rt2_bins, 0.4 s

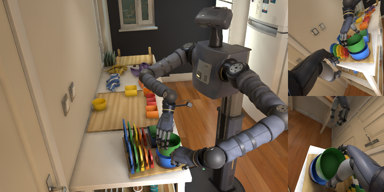R 441 190 140, 0 0 -100, 66 75 0, 96, tips 15 -16 120, 22 114 119, 4 113 122, -12 108 121, -28 105 102. L 493 395 171, 6 -34 -94, -41 85 -33, 22, tips 15 -28 124, 24 -65 125, 6 -65 125, -10 -41 66, -21 -39 60. Base. Camera 894 1074 894, -32 -84 -45, -92 38 -5

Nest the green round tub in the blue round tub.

0 128 128 127 128 128 128 0 128 128 128 128 128 128 128 128 128 128 128 128 128 128 128 128 128 128 128 128 128 196 128 128 128 128 128 128 128 128 128 128 128 128 128 128 128 128 128 128
